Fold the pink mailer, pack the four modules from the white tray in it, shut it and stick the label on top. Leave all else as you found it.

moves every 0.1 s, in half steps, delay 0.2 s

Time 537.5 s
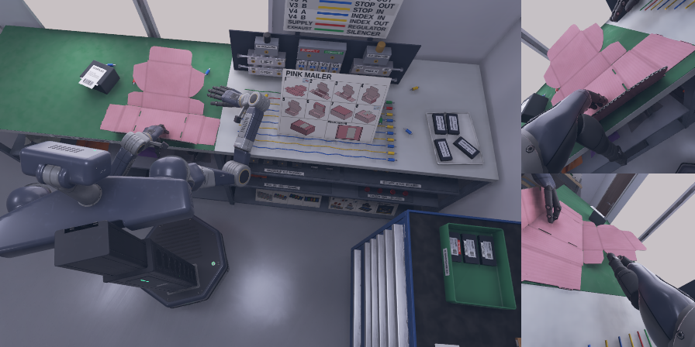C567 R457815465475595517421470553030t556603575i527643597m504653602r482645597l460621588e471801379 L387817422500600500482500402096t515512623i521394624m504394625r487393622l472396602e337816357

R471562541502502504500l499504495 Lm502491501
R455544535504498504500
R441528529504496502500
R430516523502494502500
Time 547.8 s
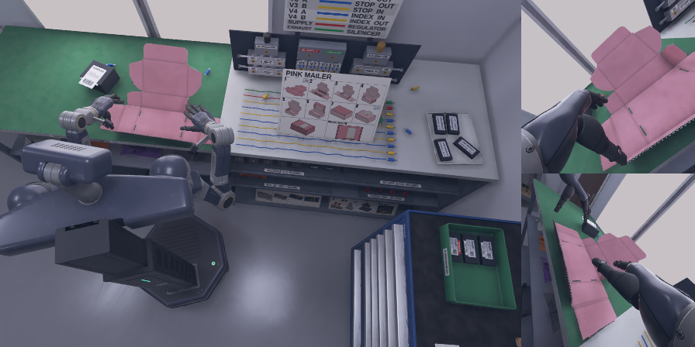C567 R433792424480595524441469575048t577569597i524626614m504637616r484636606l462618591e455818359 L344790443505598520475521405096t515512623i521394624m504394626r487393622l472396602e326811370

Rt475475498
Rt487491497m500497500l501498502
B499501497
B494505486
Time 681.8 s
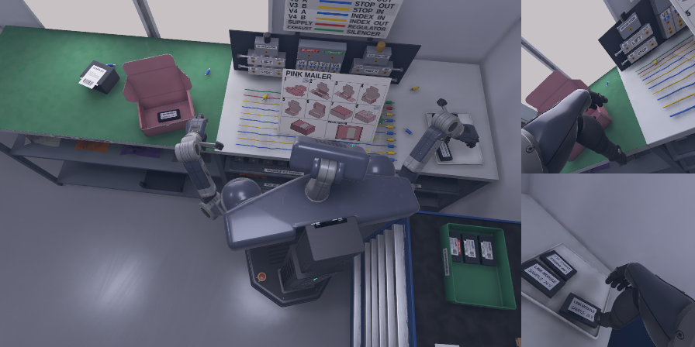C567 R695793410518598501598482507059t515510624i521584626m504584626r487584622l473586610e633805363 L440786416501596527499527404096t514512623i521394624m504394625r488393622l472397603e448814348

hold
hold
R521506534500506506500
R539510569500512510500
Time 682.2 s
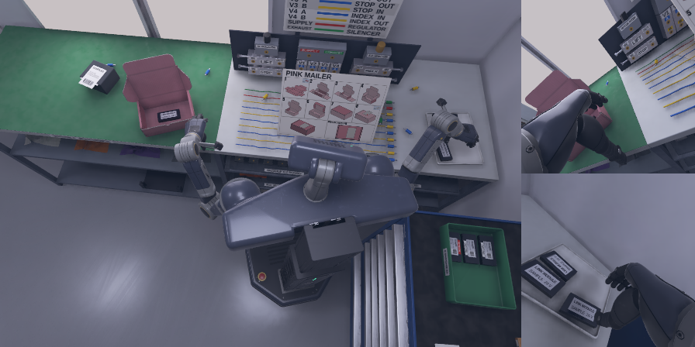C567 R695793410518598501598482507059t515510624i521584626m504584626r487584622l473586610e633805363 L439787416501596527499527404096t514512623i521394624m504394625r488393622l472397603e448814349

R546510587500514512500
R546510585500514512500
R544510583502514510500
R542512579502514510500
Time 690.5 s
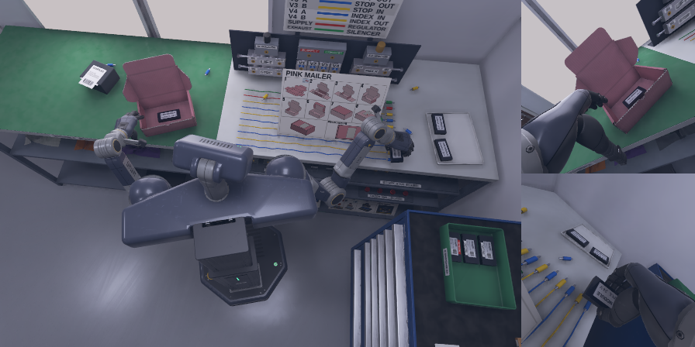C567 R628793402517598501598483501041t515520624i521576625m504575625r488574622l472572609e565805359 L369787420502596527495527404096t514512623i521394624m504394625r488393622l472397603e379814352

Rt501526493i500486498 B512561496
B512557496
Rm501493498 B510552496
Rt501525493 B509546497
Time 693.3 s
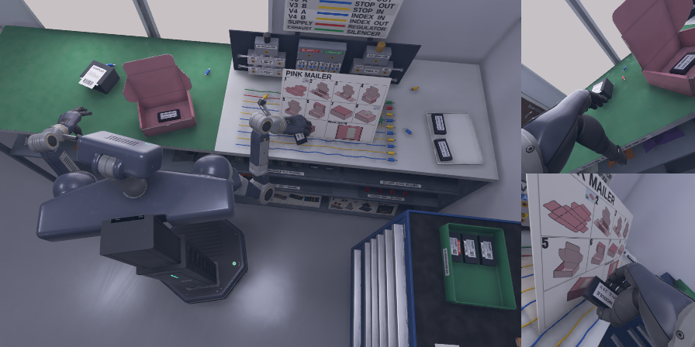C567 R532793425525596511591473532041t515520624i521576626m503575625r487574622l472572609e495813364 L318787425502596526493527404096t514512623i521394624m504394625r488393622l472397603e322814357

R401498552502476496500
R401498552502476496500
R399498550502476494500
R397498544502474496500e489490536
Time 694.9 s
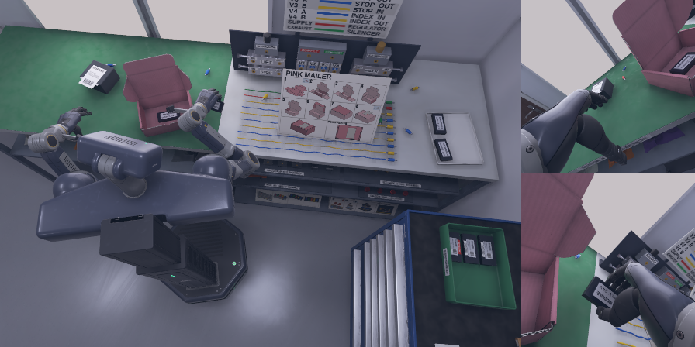C567 R438793456510593535523464590041t515520624i521576626m503575625r488574622l472572609e480808391 L318787425503596526493527404096t514512623i521394624m504394625r488393622l472397603e322814357

R393500474488462502500e463482535
R394502486484464500500e457474541
R396506500478468498500e451466547
R402512518470472497500e443458549
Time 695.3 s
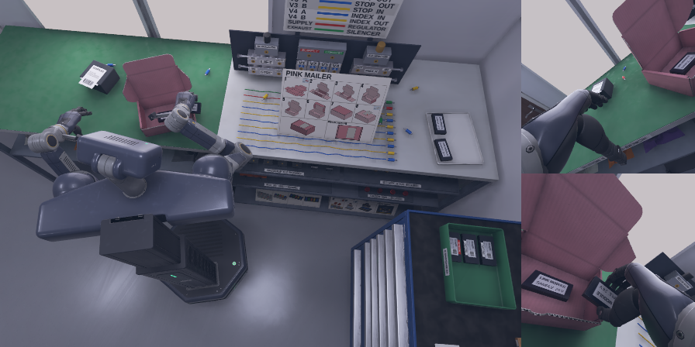C567 R414793452500596527496473596041t515520624i521576626m503575625r488574622l472572609e473805399 L318787425503596526493527404096t514512623i521394624m504394625r488393622l472397603e322814357

R411520528466478497500e441456545
R430534525472486497500
R454548519484492498500
R478556510
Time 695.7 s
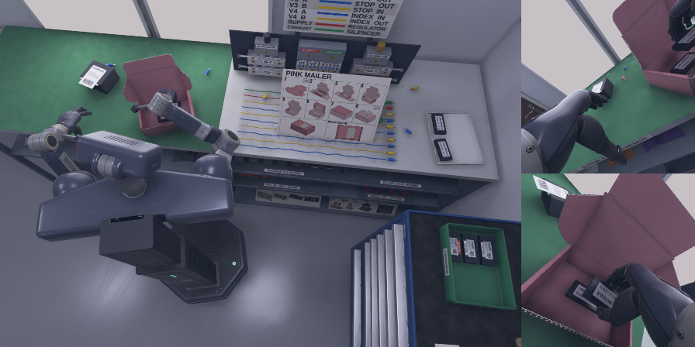C567 R393797455499600505477495597041t515520624i521576626m503575625r488574622l472572609e461796409 L318787425503596526493527404096t514512623i521394624m504394625r488393622l472397603e322814357

R496558504
R504548502
R504536500500500500500
R502520498
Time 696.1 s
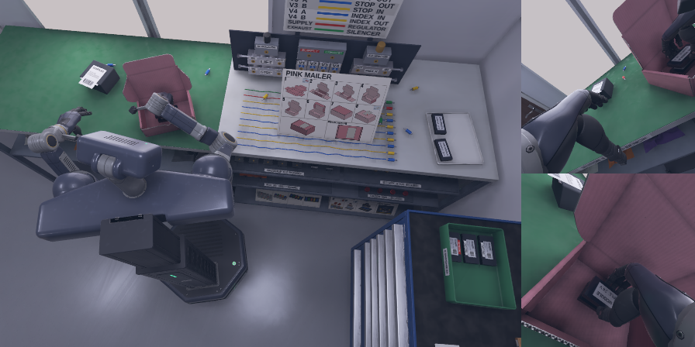C567 R388809457500600500475500597041t515520624i521576626m503575625r488574622l472572609e458798408 L318787425503596526493527404096t514512623i521394624m504394625r488393622l472397603e322814357

R502506498
hold
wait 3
R504500502
R506500502
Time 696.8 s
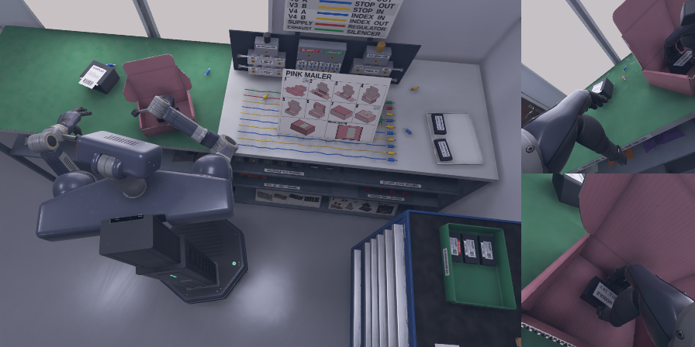C567 R389813457500600500475500597041t515520624i521576626m503575625r488574622l472572609e459800406 L318787425503596526493527404096t514512623i521394624m504394625r488393622l472397603e322814357

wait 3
Rt500512498i500493499m500497499r500498500
Rt499500500i500499500m500499500r500499500
Rt500498500i500502500m500501500r500502500l500502500
Rt500498500i500503500m500503500r500503500l500503500
Rt500497500i500504500m500504500r500505500l500505500
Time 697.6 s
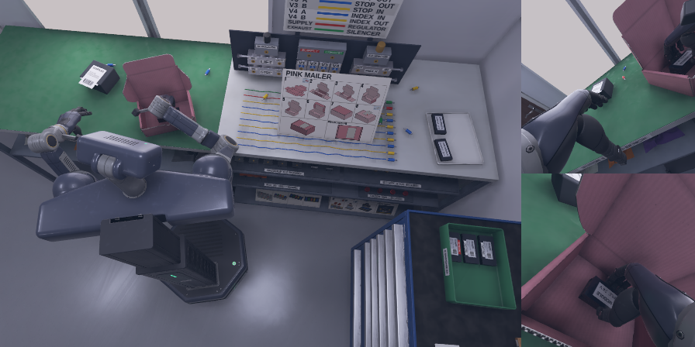C567 R389813458500600500475500597043t515518624i521577626m503576625r488574622l472572609e459800406 L318787425503596526493527404096t514512623i521394624m504394625r488393622l472397603e322814357

Rt500491500i500507500m500508500r500508500l500512500
Rt500492500i500504500m500505500l500510500
Rt500495500l501505500
Rl500502500
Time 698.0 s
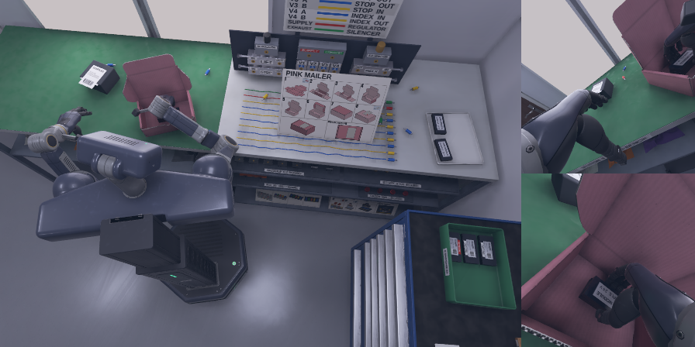C567 R389813458500600500475500597054t515513624i521583626m503582625r488581622l472582609e459800406 L318787425503596526493527404096t514512623i521394624m504394625r488393622l472397603e322814357

Rm501500500l500501500
R504474496
R508432494
R524412488506504502500e503468528
R546422477518510504500e524488510
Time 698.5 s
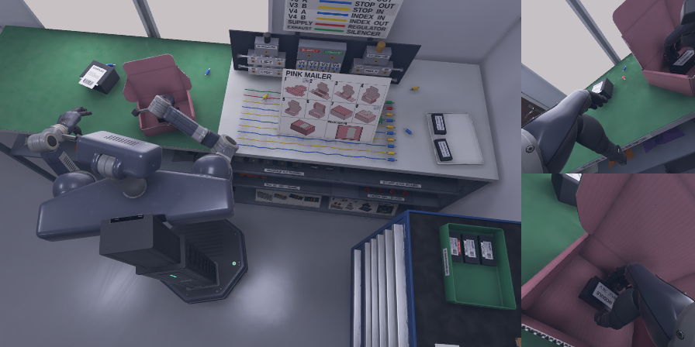C567 R389811457500600500475500597059t515510624i521583626m504583625r488584622l472586609e459800406 L318787425503596526493527404096t514512623i521394624m504394625r488393622l472397603e322814357

R571446471528514505500
R593470468534518505500
R606484478532524505500
R610492496522532502500
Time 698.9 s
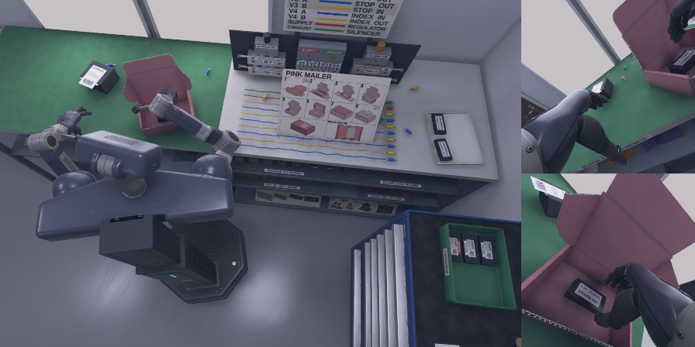C567 R398795454498599512481487597058t515510624i521583626m504583625r488584622l472586609e463798408 L317787425503596526493527404096t514512623i521394624m504394625r488393622l472397603e322814357

R610496512514538498500e543520463
R610500522512542498500e539514469
R610500522510542498500e535514467
R612500514508540498500e529514465
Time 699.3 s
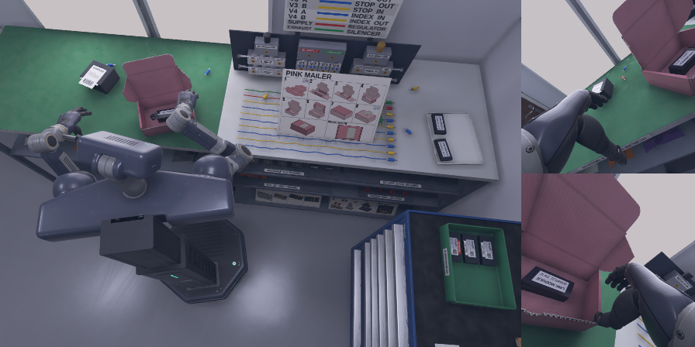C567 R421793453501595531503469595058t515510624i521583626m504583625r488584622l472586609e475806397 L318787425503596527493527404096t514512623i521394624m504394625r488393622l472397603e322814357

R612500504506540500500e527514465
R612500490502540500500e523514470
R612500480500540500500e519510472
R610500476498540500500e519508470
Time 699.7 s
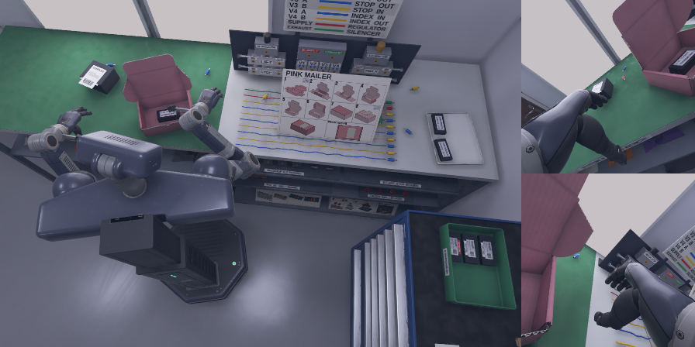C567 R446793457512593535531464588058t515510624i521583626m504583625r488584622l472586609e482809389 L318787425503596526493527404096t514512623i521394624m504394625r488393622l472397603e322814357

R612500474498540500500e519506472
R612498474498540500500e519506474
R611500472498540500500e518504476
R609500470498540500500e518502478
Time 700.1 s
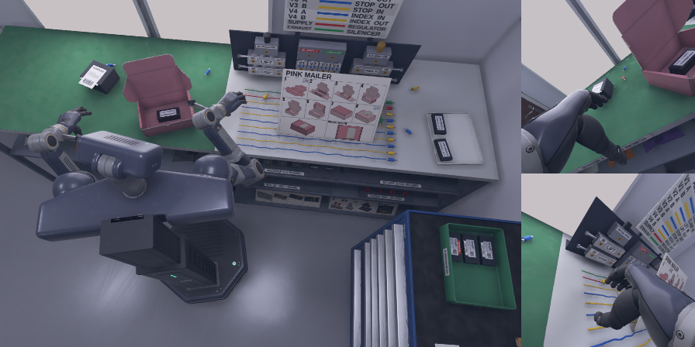C567 R470793452521593529556464575058t515510624i521583626m504583625r488584622l472586609e486811382 L318787425503596526493527404096t514512623i521394624m504394625r488393622l472397603e322814357

R609500464498536502500e517504474
R607498458498530504500e517504468
R605498452498524504500
R603498448496524504500
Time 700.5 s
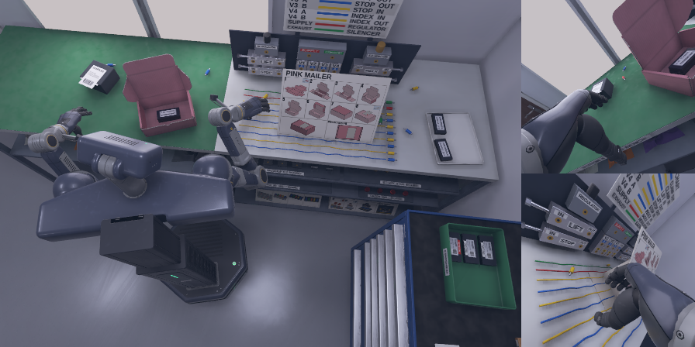C567 R495793445527594521575466556058t515510624i521583626m504583625r488584622l472586609e490812377 L318787425503596526493527404096t514512623i521394624m504394625r488393622l472397603e322814357

R603500448498524506500
R603500448498524506500
R603498446498524506500e524494476
R603496446498524504500
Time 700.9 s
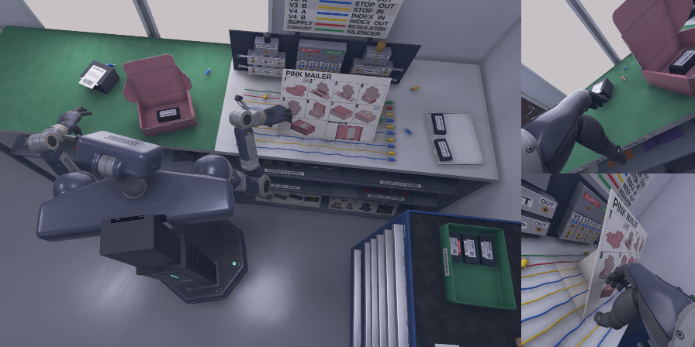C567 R517793434525596514586471542058t515510624i521583626m504583625r488584622l472586609e492813369 L318787425503596526493527404096t514512623i521394624m504394625r488393622l472397603e322814357

R603498446498524504500
R603500448498524506500
R603500448498524506500
R603498446498524506500e534480487
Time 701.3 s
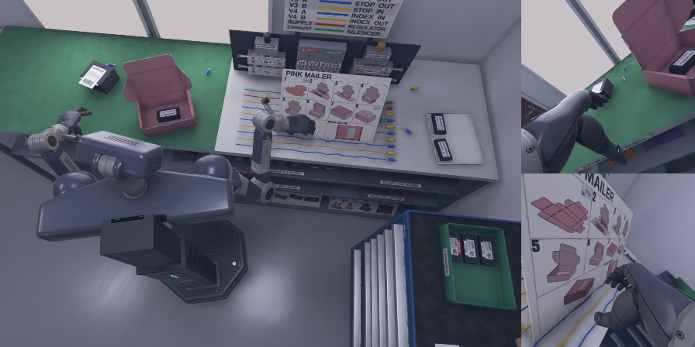C567 R540793422523597508593476526058t515510624i521583626m504583625r488584622l472586609e497812365 L318787425503596526493527404096t514512623i521394624m504394625r488393622l472397603e322814357

R603498446498524504500e538476487
R603498446498524504500e536474489
R579498458498520504500
R538498479
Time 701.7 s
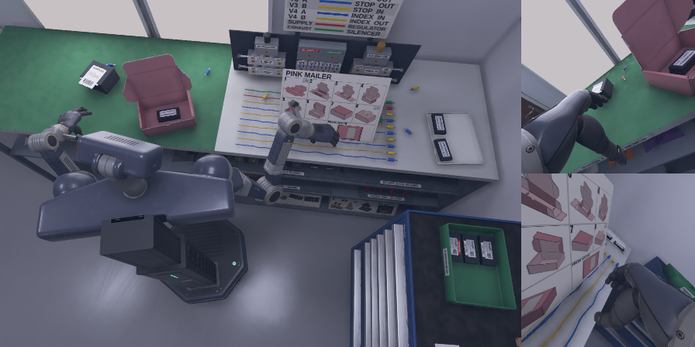C567 R562793411519598503598481509058t515510624i521583626m504583625r488584622l472586609e504807362 L318787425503596526493527404096t514512623i521394624m504394625r488393622l472397603e322814357

hold
R496498498
hold
B500498500
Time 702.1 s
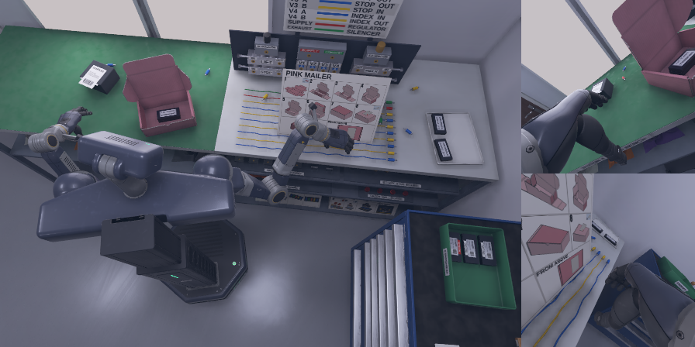C567 R573793405517599500599483501058t515510624i521583626m504583625r488584622l472586609e508804361 L318787425502596526493527404096t514512623i521394624m504394625r488393622l472397603e322814357

B499493500
B497485501
B495477501
B494469501
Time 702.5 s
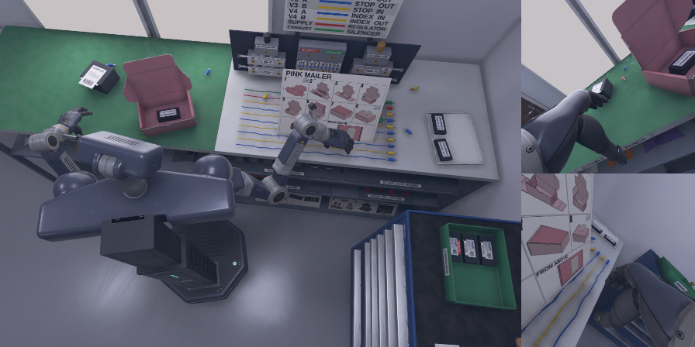C567 R574793405517598500598483501058t515510624i521583626m504583625r488584622l472586609e509805361 L319787425503596526493527404096t514512623i521394624m504394625r488393622l472397603e324814357

B493463501
B492456502
B491450502
B490445502
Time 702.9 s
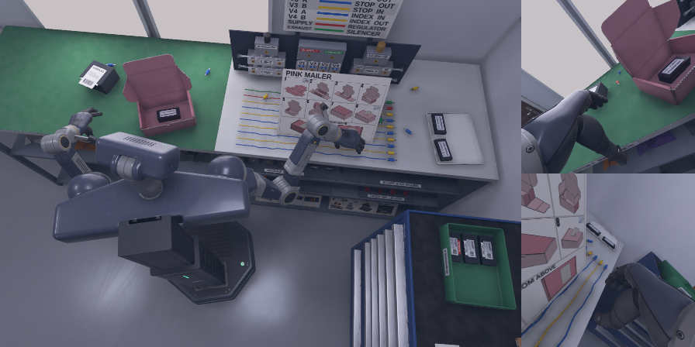C567 R586793405517598500598483501058t515510624i521583626m504583625r488584622l472586609e522805361 L331787424503596527493527404096t514512623i521394624m504394625r488393622l472397603e336814356

B489441502
B488437502
B488434503
B488432503
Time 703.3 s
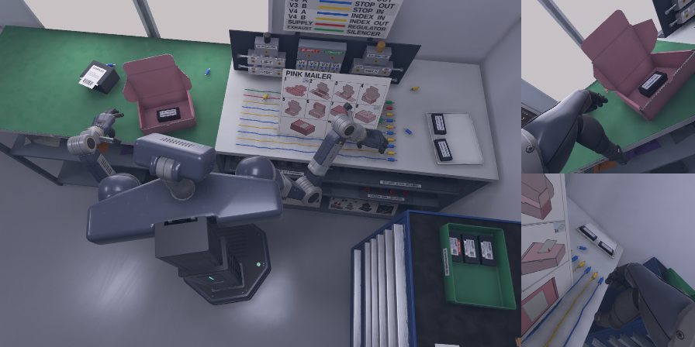C567 R610793405517598500598483502058t515510624i521583626m504583625r488584622l472586609e545805360 L355787422502596526494527404096t514512623i521394624m504394625r488393622l472397603e360814355

B487431503
B487432502
B488433502
B488434502
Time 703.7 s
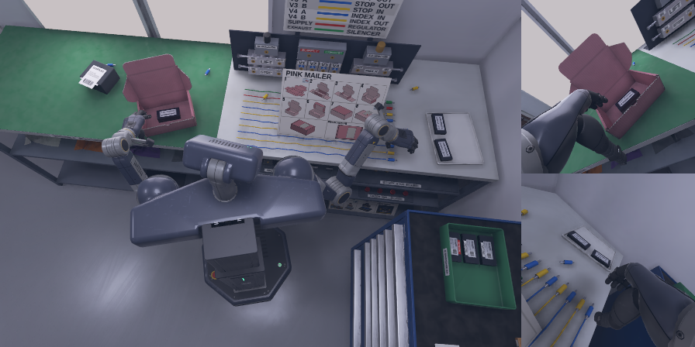C567 R639793405517599500598483503058t515510624i521583626m504583625r488584622l472586609e575805360 L384787421502596526494527404096t514512623i521394624m504394625r488393622l472397603e390814353

B488436503
B489440503
B490445502
B491450501
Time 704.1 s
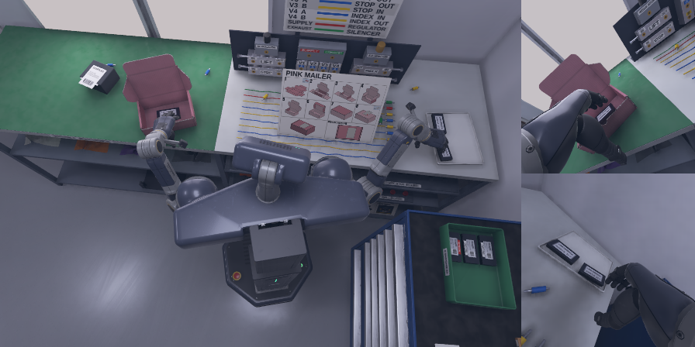C567 R668793405517599500598483503058t515510624i521583626m504583625r488584622l472586609e604805360 L413787419502596526495527404096t514512623i521394624m504394625r488393622l472397603e419814351

B491456501
B493462502
B494469502
B496476501
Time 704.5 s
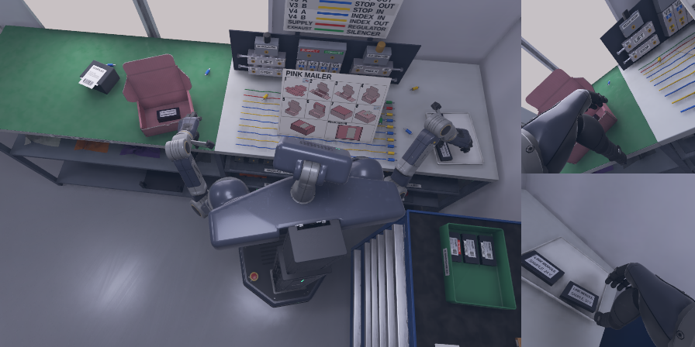C567 R690794405517599501598483504058t515510624i521583626m504583625r488584622l472586609e626805360 L435786418502596526496527404096t514512623i521394624m504394625r488393622l472397603e441814350

B497484500
B499492500
hold
R496496498
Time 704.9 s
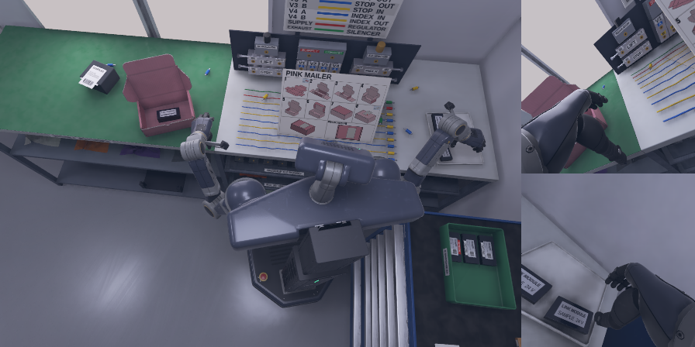C567 R701794406517599501598483504058t515510624i521583626m504583625r488584622l472586609e637805360 L446786417501596527496527404096t514512623i521394624m504394625r488393622l472397603e452814349

hold
hold
R502502504 L502498498
R497504538500502506500
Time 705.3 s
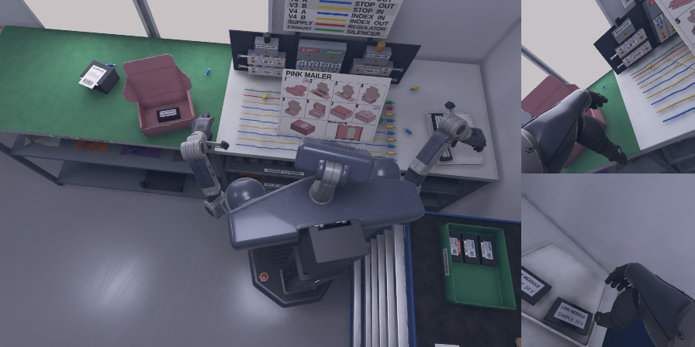C567 R701793406517598501598483504058t515510624i521583626m504583625r488584622l472586609e638805360 L445787417502596526496527404096t514512623i521394624m504394625r488393622l472397603e453814349

R489508576500504510500
R488508594500506510500
R490510596500506512500
R490510592500506512500e509458560
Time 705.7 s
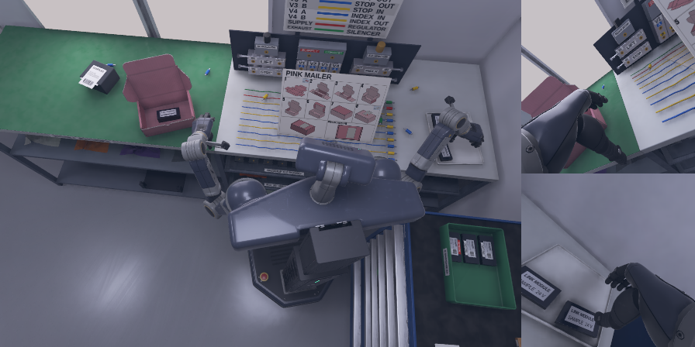C567 R700794414513599500599487503058t515510624i521583626m504583625r488584622l472586609e639802365 L446786417502596527496527404096t514512623i521394624m504394625r488393622l472397603e453814350

R490514588500506512500e505458556
R492520578500504510500
R491530564502504508500
R495542544502502504500
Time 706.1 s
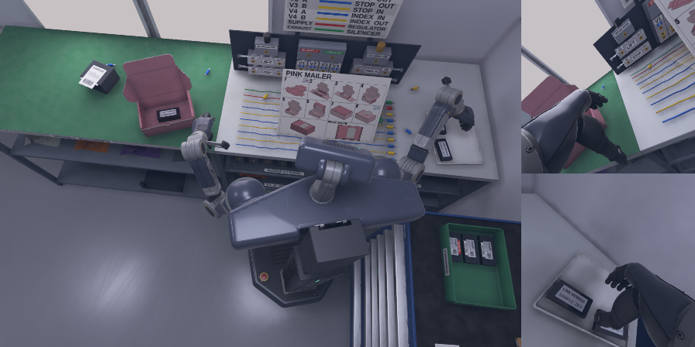C567 R698798435504600499600496498058t515510624i521583626m504583625r488584622l472586609e641793379 L446787417502596527496527404096t514512623i521394624m504394625r488393622l472397603e453813349

R496550524
R498534508
R498512500
hold
